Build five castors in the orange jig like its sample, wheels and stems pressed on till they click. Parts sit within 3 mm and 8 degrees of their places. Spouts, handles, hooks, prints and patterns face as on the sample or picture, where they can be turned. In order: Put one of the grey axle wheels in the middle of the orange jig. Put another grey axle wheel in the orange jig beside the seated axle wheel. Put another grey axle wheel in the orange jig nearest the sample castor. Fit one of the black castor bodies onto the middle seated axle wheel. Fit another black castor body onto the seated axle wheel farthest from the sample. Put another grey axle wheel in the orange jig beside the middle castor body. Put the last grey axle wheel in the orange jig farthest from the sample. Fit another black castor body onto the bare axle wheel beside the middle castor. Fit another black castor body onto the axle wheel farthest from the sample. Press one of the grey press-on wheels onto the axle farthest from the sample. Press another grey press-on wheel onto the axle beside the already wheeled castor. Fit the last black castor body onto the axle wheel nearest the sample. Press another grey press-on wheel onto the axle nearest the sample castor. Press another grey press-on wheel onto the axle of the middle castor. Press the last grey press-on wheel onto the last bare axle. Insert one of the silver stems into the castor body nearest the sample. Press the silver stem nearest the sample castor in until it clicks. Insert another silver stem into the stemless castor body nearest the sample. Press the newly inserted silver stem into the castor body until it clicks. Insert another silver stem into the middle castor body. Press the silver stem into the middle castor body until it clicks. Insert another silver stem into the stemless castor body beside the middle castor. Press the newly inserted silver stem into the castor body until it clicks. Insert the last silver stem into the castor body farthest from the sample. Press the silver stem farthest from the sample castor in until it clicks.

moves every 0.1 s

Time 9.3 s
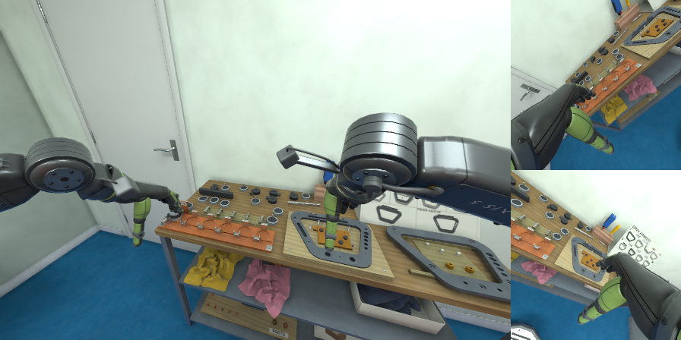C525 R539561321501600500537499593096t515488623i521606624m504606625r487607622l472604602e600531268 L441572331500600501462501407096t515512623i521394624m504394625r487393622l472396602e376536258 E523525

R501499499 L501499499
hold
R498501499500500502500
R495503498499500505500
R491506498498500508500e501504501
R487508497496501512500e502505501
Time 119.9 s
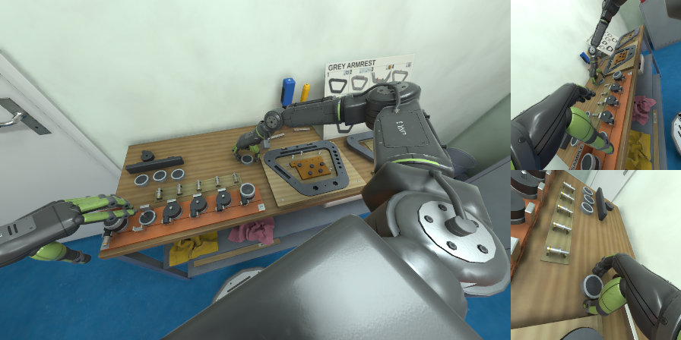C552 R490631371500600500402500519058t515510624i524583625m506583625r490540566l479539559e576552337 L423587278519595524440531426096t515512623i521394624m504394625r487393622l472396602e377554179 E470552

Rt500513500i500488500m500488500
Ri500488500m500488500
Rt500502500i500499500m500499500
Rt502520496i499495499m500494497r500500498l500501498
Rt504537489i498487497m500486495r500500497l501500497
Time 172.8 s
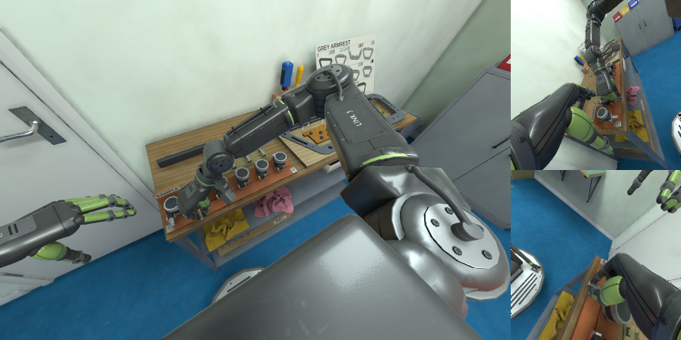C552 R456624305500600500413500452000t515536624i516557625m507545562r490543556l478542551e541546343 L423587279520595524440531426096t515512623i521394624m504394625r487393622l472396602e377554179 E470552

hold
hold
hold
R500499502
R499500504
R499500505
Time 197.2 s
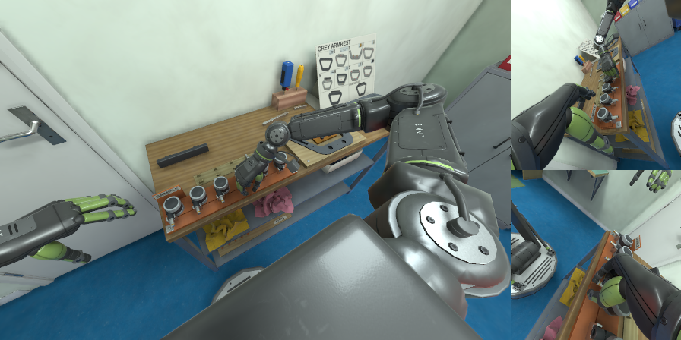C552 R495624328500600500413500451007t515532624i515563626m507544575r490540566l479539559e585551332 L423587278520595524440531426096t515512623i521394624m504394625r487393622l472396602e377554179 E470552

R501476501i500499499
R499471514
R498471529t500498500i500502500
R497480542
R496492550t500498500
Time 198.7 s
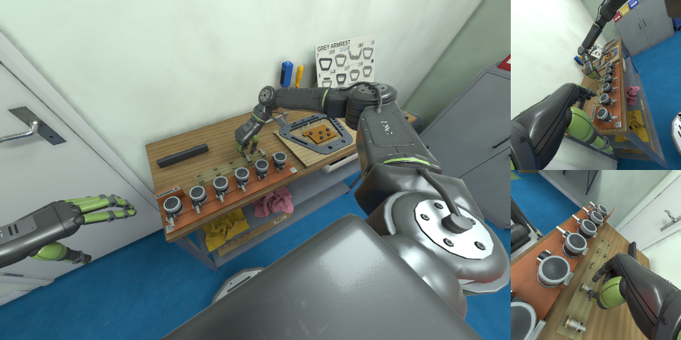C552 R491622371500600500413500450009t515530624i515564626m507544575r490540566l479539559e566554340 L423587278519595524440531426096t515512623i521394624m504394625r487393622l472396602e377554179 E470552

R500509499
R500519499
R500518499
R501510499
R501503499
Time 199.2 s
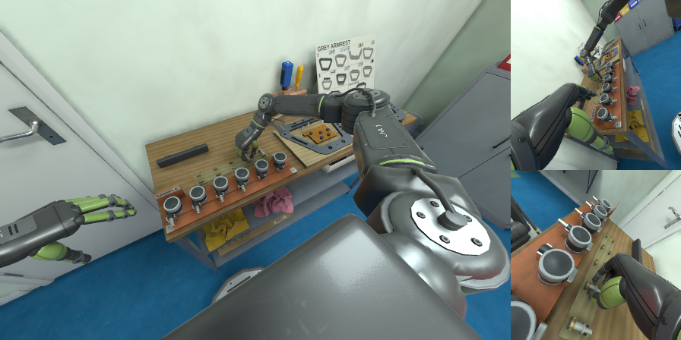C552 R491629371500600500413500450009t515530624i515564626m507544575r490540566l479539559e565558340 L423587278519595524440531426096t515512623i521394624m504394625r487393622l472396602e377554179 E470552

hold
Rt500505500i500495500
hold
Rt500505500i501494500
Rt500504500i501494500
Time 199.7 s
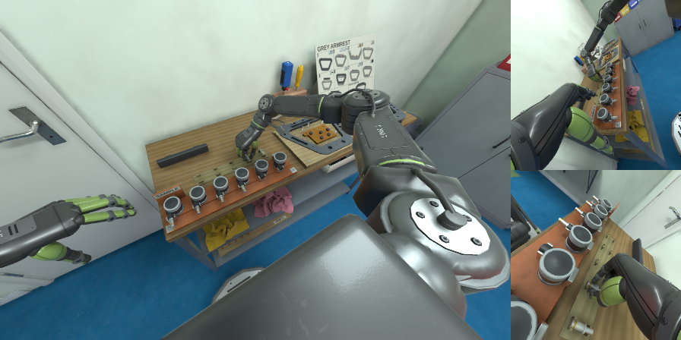C552 R491629371500600500413500451003t515534624i516559626m507544575r490540566l479539559e565558340 L423587278519595524440531426096t515512623i521394624m504394625r487393622l472396602e377554179 E470552

Rt500504500i501494500
Rt500502499i500497499
Rt501506498i501494497m500500498r500500499l500501499
Rt501510496i502490495m500500497r500500497l500500497
R501498499t501512496i502489496m500500497l501500497
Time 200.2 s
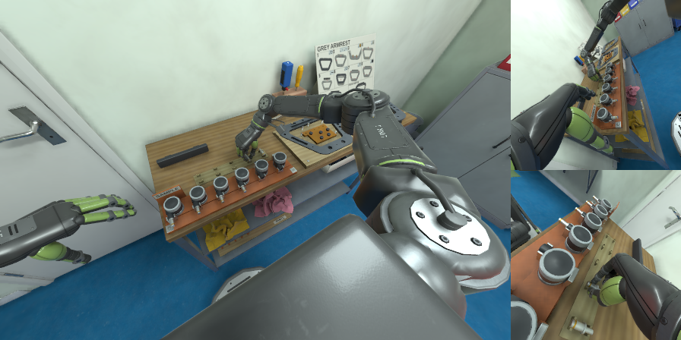C552 R491629371500600500413500451000t515535624i516557625m507544573r490540564l479539558e565558340 L423587278519595524440531426096t515512623i521394624m504394625r487393622l472396602e377554179 E470552

R501489499m500500497r500500497l501500497
R501479499m500500497r500500497l501501497
R501468497m500500497
R503460493m500500497r500500497l500500498e511480498
R508458484m500500497l500500498e520478495
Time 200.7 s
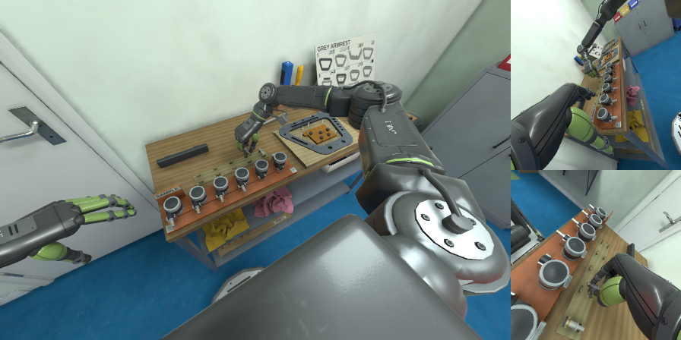C552 R492617370500600500413500450000t515536624i516556625m507544569r490540560l479540554e569553339 L423588278520595524440531426096t515512623i521394624m504394625r487393622l472396602e377554179 E470552

R513461476m500500497r500501497l500500498e527481490
R518471467e531486487
R521479461m500500497l500501499
R522490458m500500497r499501499l500501499
R522502458
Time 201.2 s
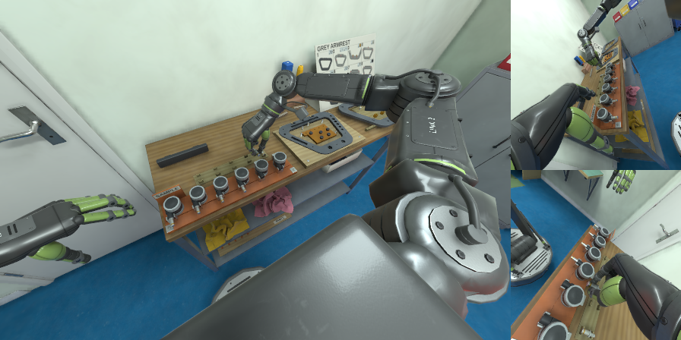C552 R501603352500600501413500451000t515536624i516556625m507544564r490541557l479541552e586545332 L423587279520595524440531426096t515512623i521394624m504394625r487393622l472396602e377554179 E470552

R521516461499501500500
R518527466t502511497m500501499r500501499l500501499
R513534475
R508536483
R504531491e501505500
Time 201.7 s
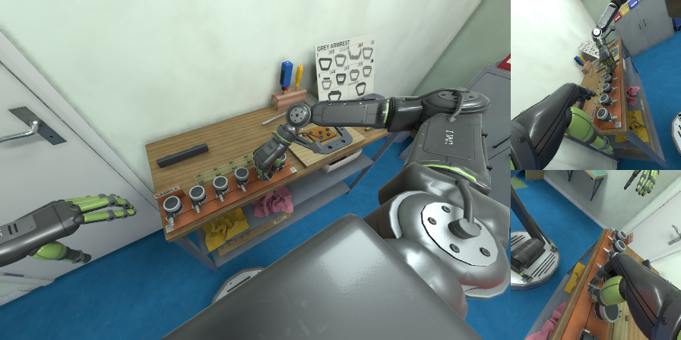C552 R509618337500600500413500451000t515536624i516557625m507545562r490542556l478542551e596551325 L423587279519595524440531426096t515512623i521394624m504394625r487393622l472396602e377554179 E470552

R502523496e498502502
R501511499
hold
hold
R500499502
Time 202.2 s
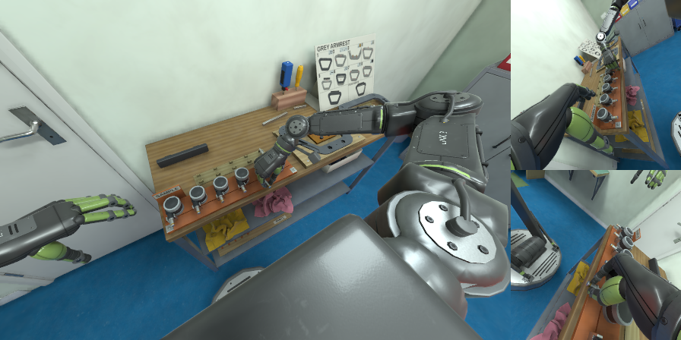C552 R510625336500600500413500451000t515536624i516557625m507545562r490542556l478542551e595551325 L423587279519595524440531426096t515512623i521394624m504394625r487393622l472396602e377554179 E470552

R499500504
R498501505
R498500505
R497499505
R497498505
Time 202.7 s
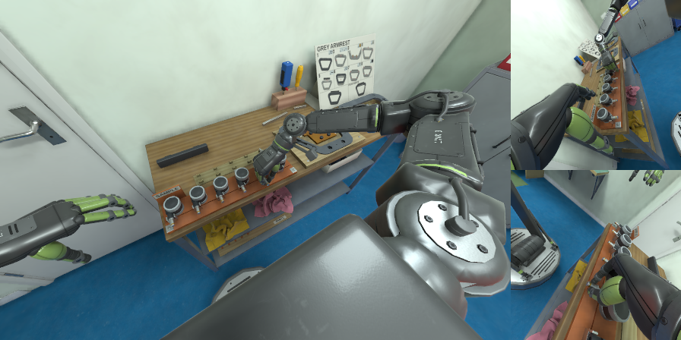C552 R508625339500600500413500451000t515536624i516557625m507545562r490542556l478542551e593552327 L423587279519595524440531426096t515512623i521394624m504394625r487393622l472396602e377554179 E470552

hold
R500499500
hold
hold
R498499503
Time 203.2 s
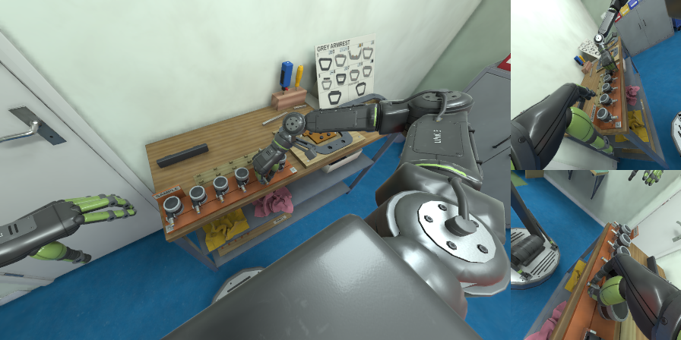C552 R508625340500600500413500451000t515536624i516557625m507545562r490542556l478542551e593552327 L423587279519595524440531426096t515512623i521394624m504394625r487393622l472396602e377554179 E470552

R496499506t501508497i501492497
Rt500503499i500497499
Rt500499500i500501500
Rt500497500i500503500
Rt500497500i500503500
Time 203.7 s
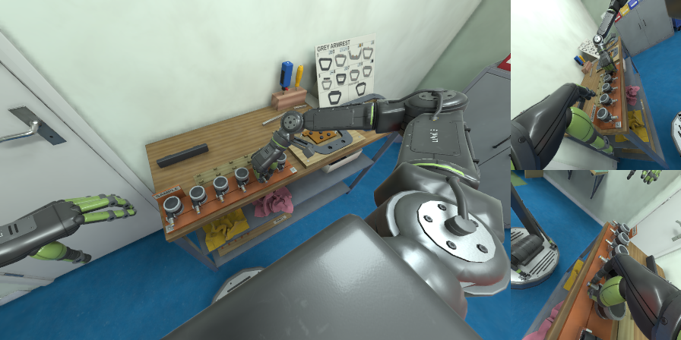C552 R507625341500600500413500451004t515534624i516559625m507545562r490542556l478542551e591552328 L423587279519595524440531426096t515512623i521394624m504394625r487393622l472396602e377554179 E470552

hold
Ri499502500m500500502r500499502l500499501
Rm500497504r500497503l501497503
R501499499m500499505r500498506l501498505
R504499493m499499507r500499504
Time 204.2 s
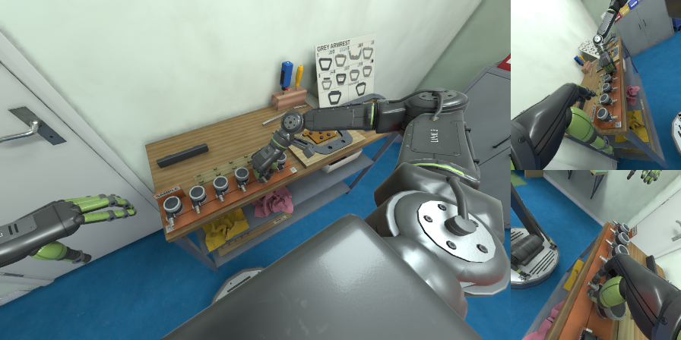C552 R507625341500600500413500451006t515532624i515562626m507543567r490540560l479539555e592552328 L423587279519595524440531426096t515512623i521394624m504394625r487393622l472396602e377554179 E470552

R508499487m499500506r500500503l500500502
R510499487m500501504r500500502l500500503
R511499492m500500502r500500502
R510499499m500500502r500500502l500500503
R508499504r500500502
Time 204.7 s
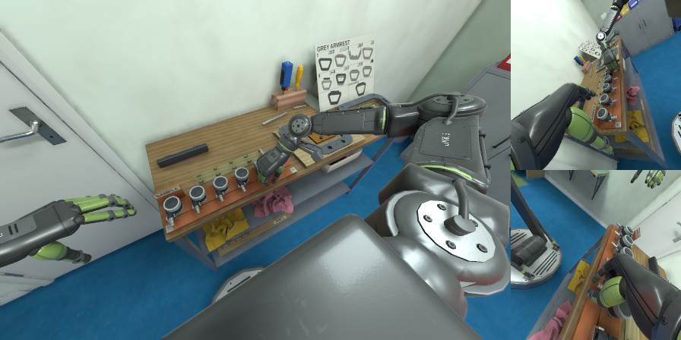C552 R512625338500600500413500451006t515532624i515562625m506543573r490540564l478539559e596552324 L423587279519595524440531426096t515512623i521394624m504394625r487393622l472396602e377554179 E470552

R502500508m500500502r500500502
R496500510r500500502
R493499511
R493499513
R493499516i499501500
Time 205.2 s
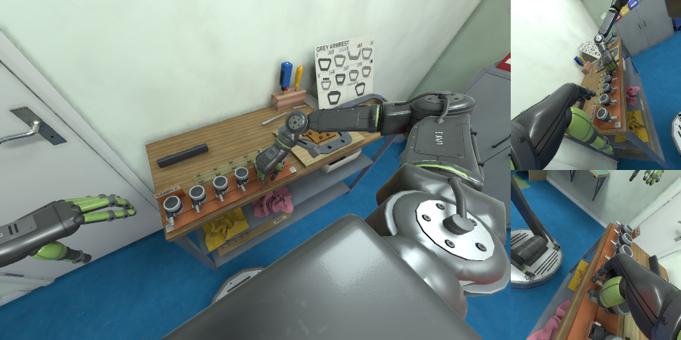C552 R511625342501600498413500450005t515532624i517561626m506543574r490540566l478539559e593552327 L423587279519595524440531427096t515512623i521394624m504394625r487393622l472396602e376554180 E470552

R492499517
hold
hold
R494499515i496502500
hold
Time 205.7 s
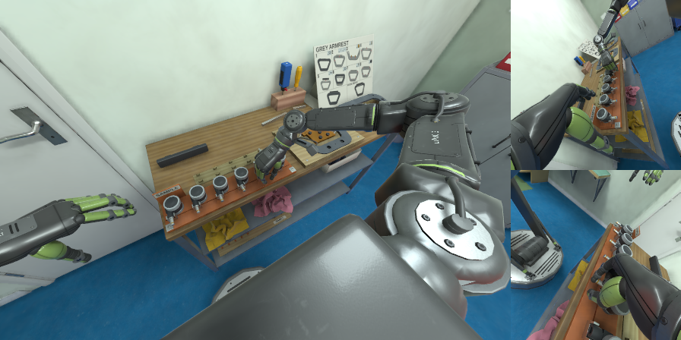C552 R510625342501600498414500449005t515532624i518561625m506543574r490540566l478539559e592553329 L423587279519595524440531427096t515512623i521394624m504394625r487393622l472396602e376554181 E470552

R495499513i495502500
R500498504
R505497494
R505496493i495501500e512495491
R504494494
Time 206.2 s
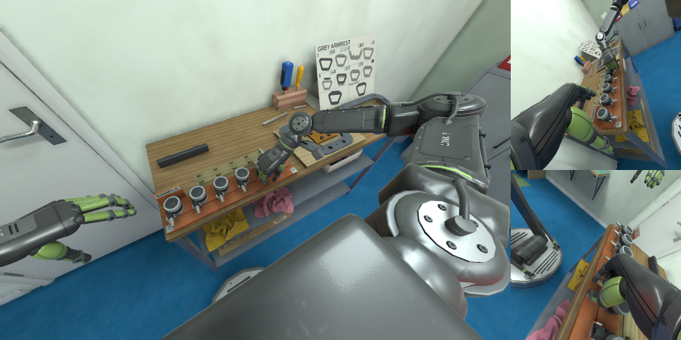C552 R513624339500600500413500451007t515532624i515563626m506543574r490540566l478539559e596552324 L423587279520595524440531426096t515512623i521394624m504394625r487393622l472396602e377554179 E470552

R502486496i497499499
R501477500i500498499
R498471512
R495470527t500497500i500502500
R493480540
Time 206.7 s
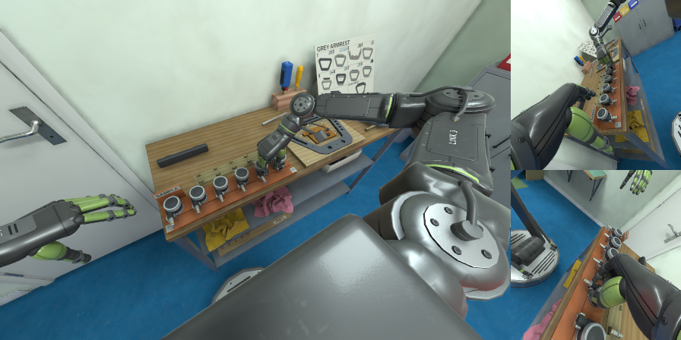C552 R512612347500600500413500451008t515531624i515563625m506543574r490540566l478539559e596549325 L423587279519595524440531426096t515512623i521394624m504394625r487393622l472396602e377554180 E470552

R493491549
R492503551e470500520
R492510550e466501521
R493516546e464507519
R495520540e465511517
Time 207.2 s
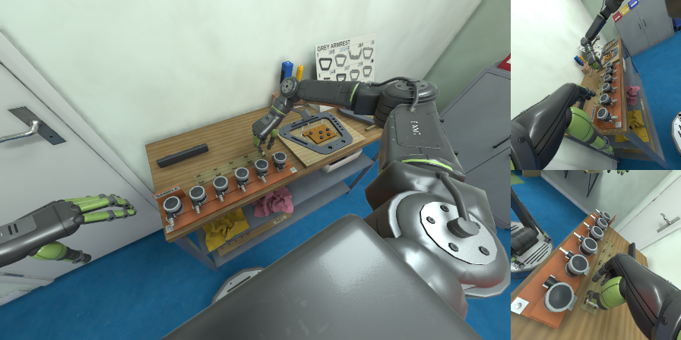C552 R508616372500600499413500451010t515529624i515564625m506544574r490540566l478539559e580550335 L423587279519595524440531426096t515512623i521394624m504394625r487393622l472396602e377554179 E470552

R497520530
R498516519
R499510509
hold
R501499499
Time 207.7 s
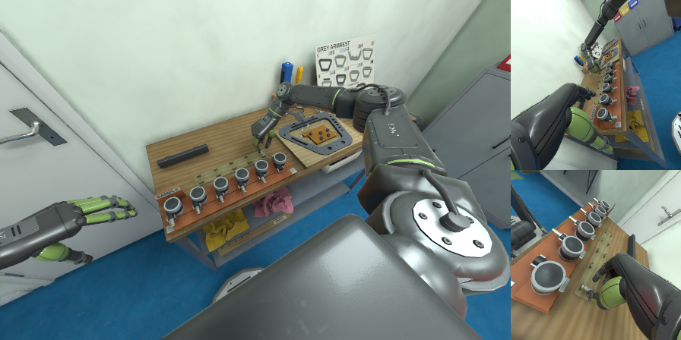C552 R507623380500600500413500451010t515529624i515564625m506544574r490540566l478539559e571555338 L423588278519595524440531426096t515512623i521394624m504394625r487393622l472396602e377554179 E470552

hold
R500501499
R500510499
R500519499500499500500
R500517499
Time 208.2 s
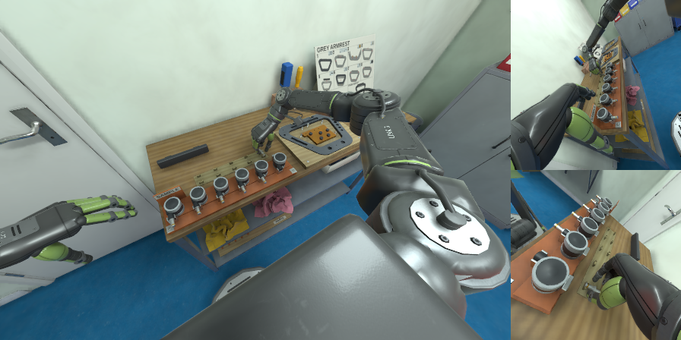C552 R507629379500600500413500451010t515529624i515564625m506544574r490540566l478539559e570558339 L423588278519595524440531426096t515512623i521394624m504394625r487393622l472396602e377554179 E470552

R501510499
R501504499
hold
hold
Rt500505500i500496500
hold
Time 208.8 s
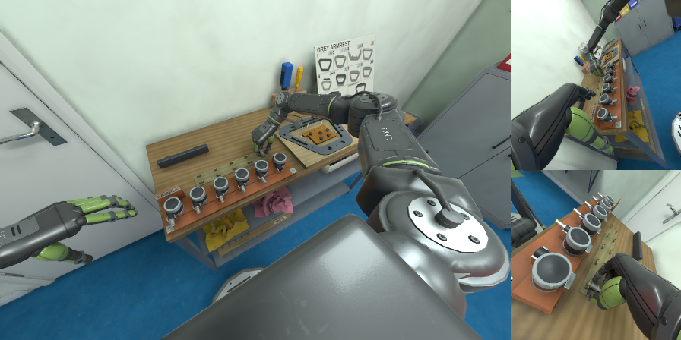C552 R507631380500600500413500451009t515530624i515563625m506544574r490540566l478539559e569559339 L423588278519595524440531426096t515512623i521394624m504394625r487393622l472396602e377554179 E470552

Rt500505500i500495500
Rt500504500i501495500
Rt500504500i501495500
Rt500504500i501495500
Rt500503499i500496499m500500499
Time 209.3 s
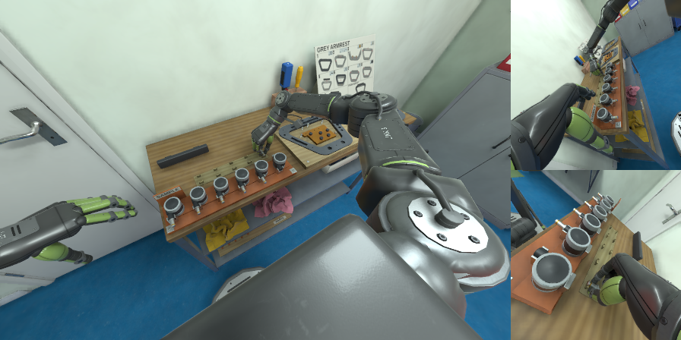C552 R507631380500600500413500451001t515535625i516558626m506543574r490540566l478539559e569559339 L423588278519595524440531426096t515512623i521394624m504394625r487393622l472396602e377554179 E470552

Rt501507497i501492497m500500497r500501498l501500498
R501498499t501511496i502489495r500500497
R501489499m500500497r500500497l501501497
R501478499t501512496i502489496m500500497r500500497
R502468497m500500497r500500497l501500498e509482498
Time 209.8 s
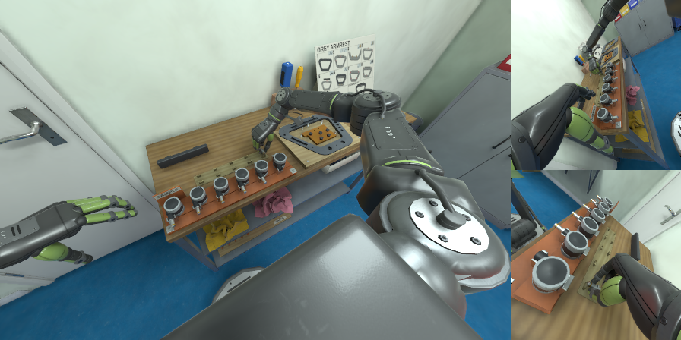C552 R507626379500600500413500451000t515536624i517556625m506544570r490540563l479540556e570557338 L423588278519595524440531426096t515512623i521394624m504394625r487393622l472396602e377554179 E470552

R504461493m500500497r500500497l500500498
R509458485
R514461477t502511497m500500497r500500497l500500498
R520470469
R523478463m500500497r500501497l500501498
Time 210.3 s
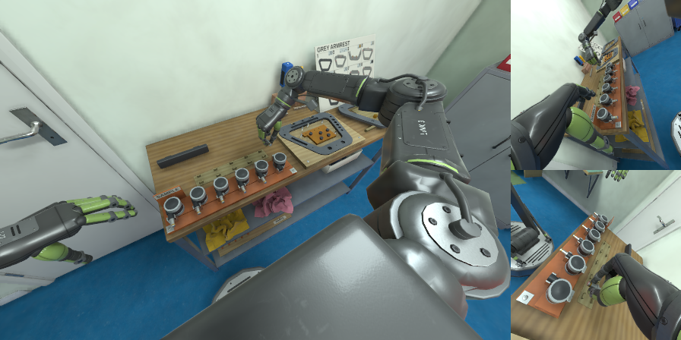C552 R513607370500600500413500451000t515536624i516557625m507544566r491540559l479540553e584548333 L423588278520595524440531426096t515512623i521394624m504394625r487393622l472396602e377554179 E470552

R525490459
R525502459m500501497
R523516463499501500500r499501499l500501499
R520527467
R515534476
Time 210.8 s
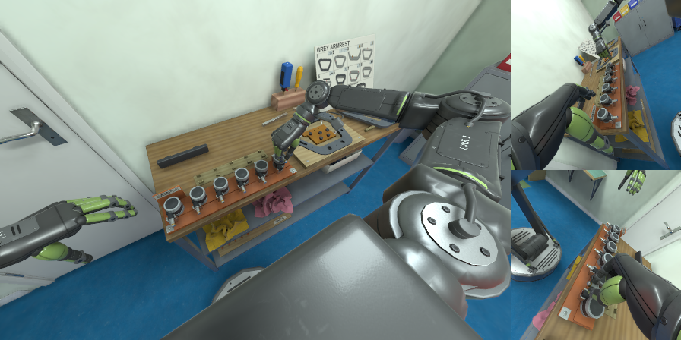C552 R525611351500600500413500451000t515536624i516557625m507545563r490541557l478542551e602550319 L423588279519595524440531426096t515512623i521394624m504394625r487393622l472396602e377554179 E470552

R510536484r500502499
R505530492
R502523496
R500512499
hold
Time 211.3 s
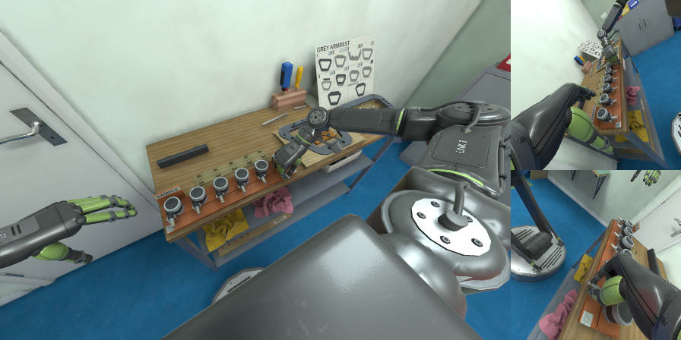C552 R528626346500600500413500451000t515536624i516557625m507545563r490543556l478542551e603553318 L423588279519595524440531426096t515512623i521394624m504394625r487393622l472396602e377554179 E470552

hold
hold
R499498501503502502500
R498499503506504504500
R498499503
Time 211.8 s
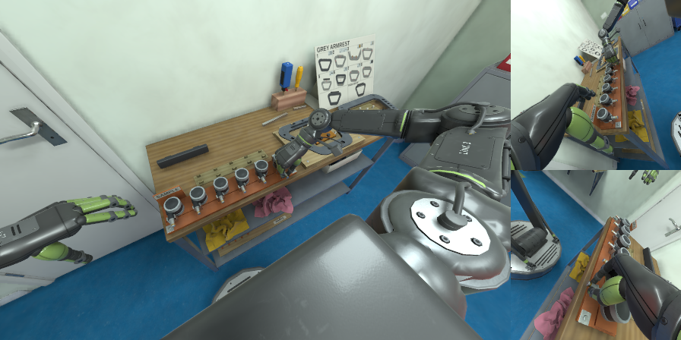C552 R527626348497600505411500454000t515536624i516557625m507545563r490543556l478542551e604553317 L423588279519595524440531426096t515512623i521394624m504394625r487393622l472396602e377554179 E470552

R498499504
R497499505
R496499505
hold
hold
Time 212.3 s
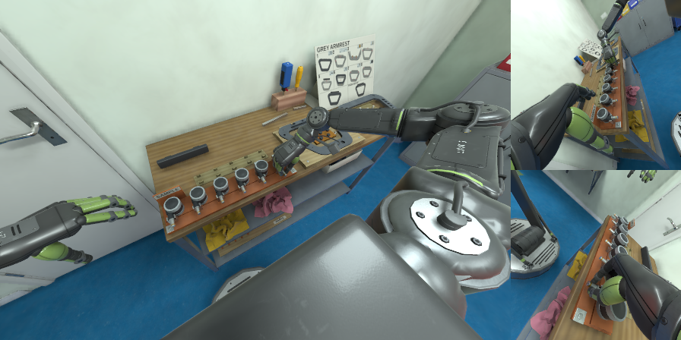C552 R526626350497600505411499454000t515536624i516557625m507545563r490543556l478542551e603553318 L423588279519595524440531426096t515512623i521394624m504394625r487393622l472396602e377554179 E470552

R501499500
hold
R500499500
R498499502
R497498505t502509497i501492497
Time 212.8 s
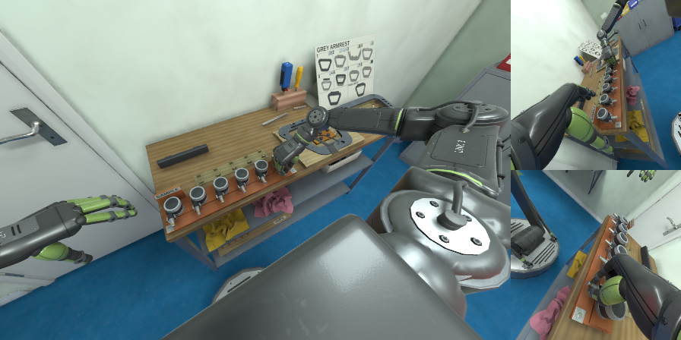C552 R525626351497600505411499454000t515536624i516557625m507545563r490543556l478542551e602553319 L423588279519595524440531426096t515512623i521394624m504394625r487393622l472396602e377554179 E470552

R498498504t500503499i500497499
Rt500499500i500501500
Rt500497500i500503500
Rt500497500i500503500
hold
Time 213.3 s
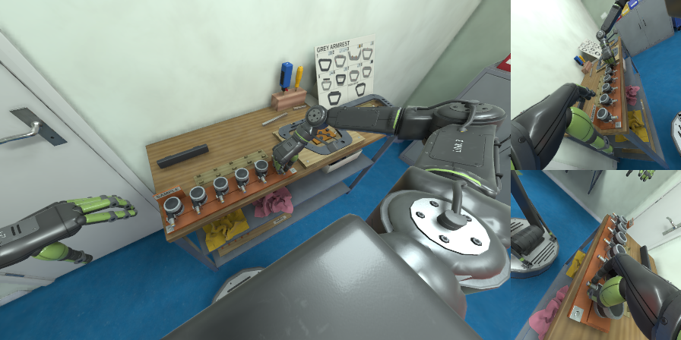C552 R525626352497600505411499454005t515533624i516560625m507545563r490543556l478542551e602553319 L423588279519595524440531426096t515512623i521394624m504394625r487393622l472396602e377554179 E470552

R500499498m500500502r500499502l500499501
R504499493498498498500m500499507r500498506l500499503
R508499488495497497500i499501500m500500506r500499504l500499503
R510499489496498498500m500497505r500497504l501498506
R510499493m500498504r500498504l500499503
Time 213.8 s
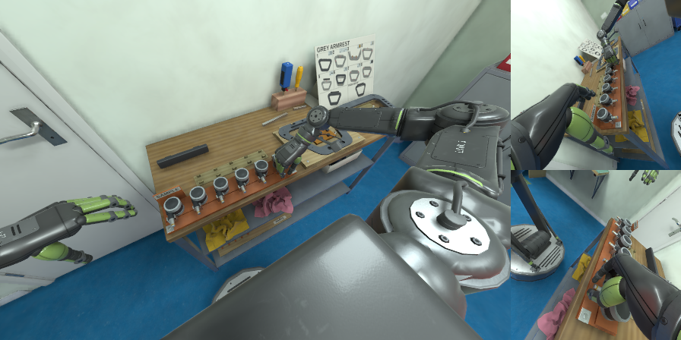C552 R528626348500600500412500452005t515532624i515562625m507543570r490540561l478539556e603553318 L423588279519595524440531426096t515512623i521394624m504394625r487393622l472396602e377554179 E470552

R509499498m500499504l500500503
R507499503l500500502
R502499508r500500502
R496499511m499501501
R493500512m499501501r500501501l501500501
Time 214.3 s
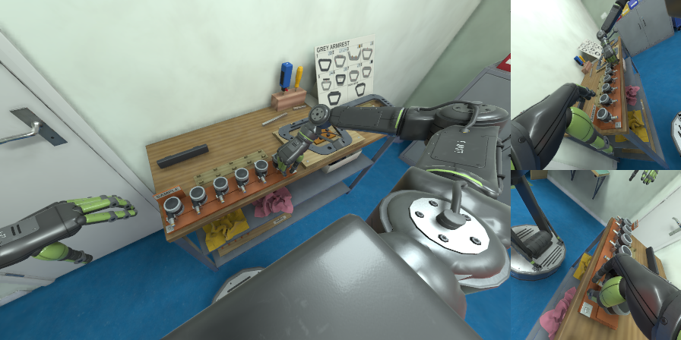C552 R530626350500600499413500451005t515532624i516562625m506543573r490539565l478539559e602553319 L423588279519595524440531426096t515512623i521394624m504394625r487393622l472396602e376554180 E470552

R493499514501500500500r500501501
R492499516
R492500517i498501500
Ri497501500
Ri496501500
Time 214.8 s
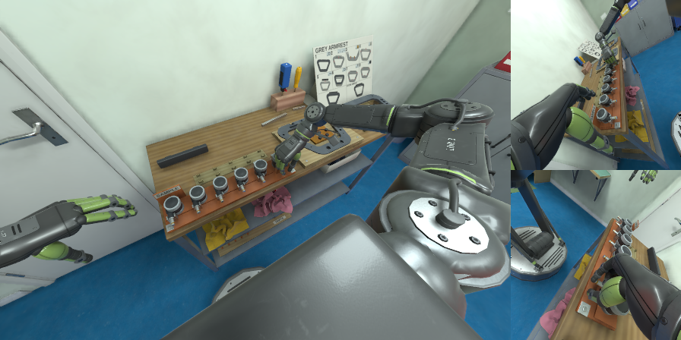C552 R528626353501600497414499449005t515532624i519561626m506544574r490540566l479539559e598554323 L423588279519595524440531427096t515512623i521394624m504394625r487393622l472396602e376554181 E470552

Ri495501500
hold
R494500513i494501500
R499500504
R505499495i494501500
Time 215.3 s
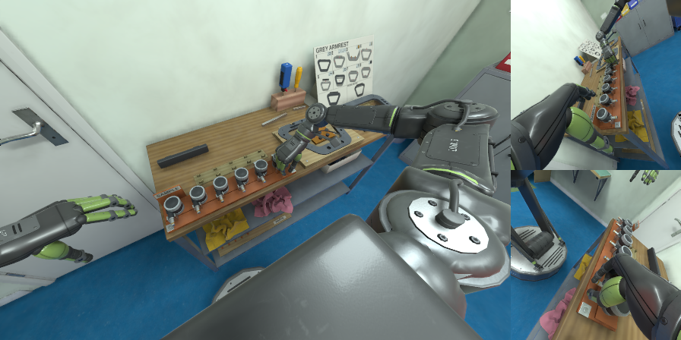C552 R529626351500600499414500450005t515532624i516561626m506544574r490540566l479539559e600554322 L423588279519595524440531426096t515512623i521394624m504394625r487393622l472396602e376555181 E470552

R505498494i495502500
R504496494t499494500i495507499
R505487493t500491500i495510499
R507477493500502500500i498508499
R511466496500507500500t500496500i500503500
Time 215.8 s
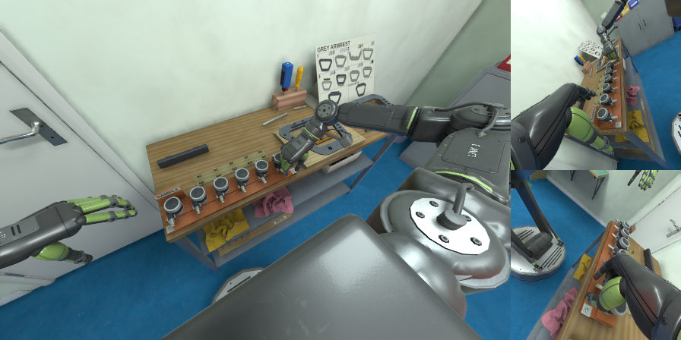C552 R533619347500600500412500453018t515524624i514571625m506544574r490540566l479539559e606552315 L423588279519595524440531426096t515512623i521394624m504394625r487393622l472396602e377554179 E470552

R517459499500513500500t500495500i501503500
R522459503500516500500t500484500i501514500
R525463507500516500500t500473500i500526500
R524473509500516499500t500469499i500530499
R520482508500515499500t500478498i500521498
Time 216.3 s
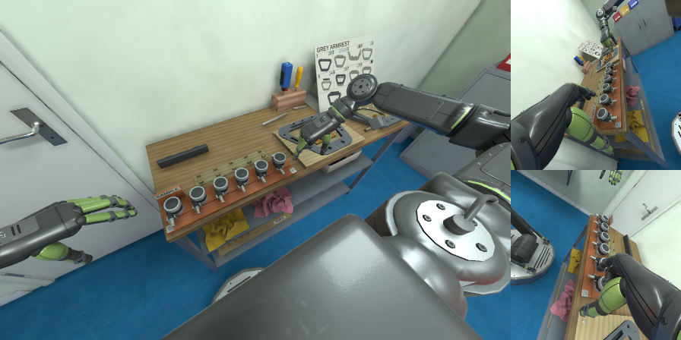C552 R545601350500600500402500481064t515494624i515600625m506544574r490540566l479539559e615549302 L423588279519595524440531426096t515512623i521394624m504394625r487393622l472396602e376554179 E470552

R511491505500509500500
hold
R499499500
hold
hold
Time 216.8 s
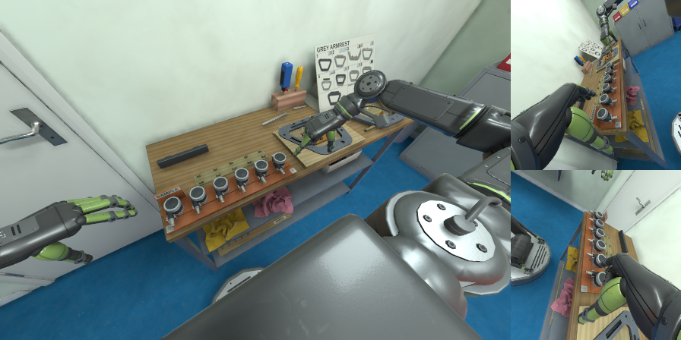C552 R547599351500600500401500486072t515488623i515606624m506544574r490540566l479539559e616549299 L423588279519595524440531426096t515512623i521394624m504394625r487393622l472396602e377554179 E470552

hold
hold
hold
hold
hold
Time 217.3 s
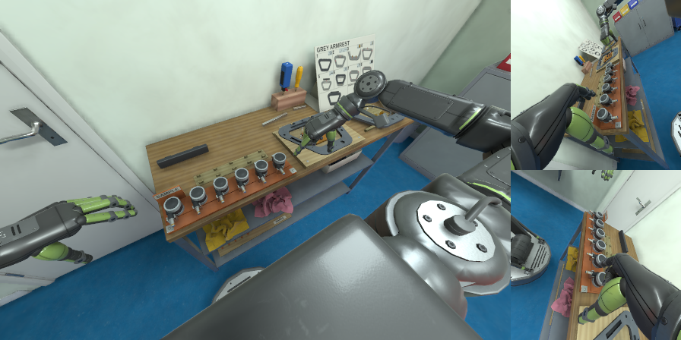C552 R547599351500600500401500486072t515488623i515606624m506544574r490540566l479539559e616549299 L423588279519595524440531426096t515512623i521394624m504394625r487393622l472396602e376554179 E470552

hold
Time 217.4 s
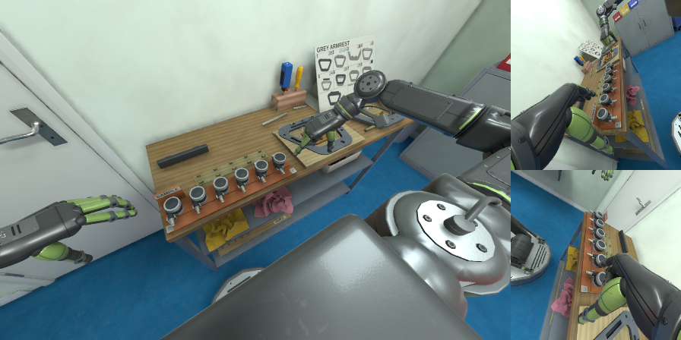C552 R547599351500600500401500486072t515488623i515606624m506544574r490540566l479539559e616549299 L423588279519595524440531426096t515512623i521394624m504394625r487393622l472396602e377554179 E470552

hold
hold
hold
hold
hold
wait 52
done
